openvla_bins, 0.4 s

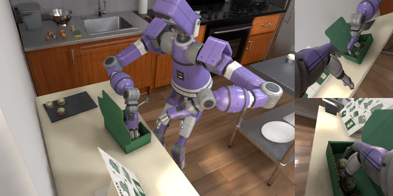R -58 199 1223, 10 80 60, -9 61 -79, 40, tips 15 17 124, 24 73 125, 6 72 126, -11 43 56. L 107 128 1094, -22 78 59, 98 16 15, 96, tips 15 12 123, 21 -104 125, 4 -106 126, -13 -106 122. Base. Camera 1772, 5 -80 -60

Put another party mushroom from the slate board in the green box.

128 128 128 128 128 128 126 128 123 128 128 133 128 128 133 128 128 128 129 128 128 128 128 128 128 255 128 128 128 128 128 128 128 128 128 128 128 128 128 128 128
